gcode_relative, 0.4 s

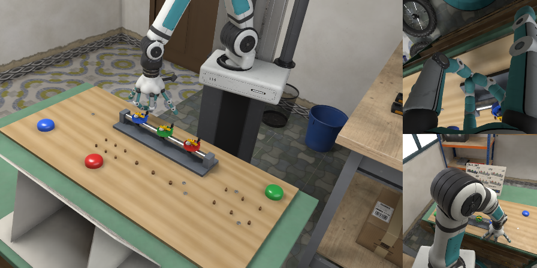R 323 -242 49, 0 0 -100, 100 -3 0, 7, tips 0 -11 132, 97 -32 142, 7 9 132, -7 10 132, -100 -33 139. Base. Camera 1397 268 812, -78 -21 -58, -34 93 12

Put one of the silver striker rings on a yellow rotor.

G91 G1 X61.1 Y17.2 Z54.6 A0.5 B-0.1 C9.3 S0.0
M100 (index) -0.7 -0.3 0.4
M100 (little) 5.3 2.2 3.4
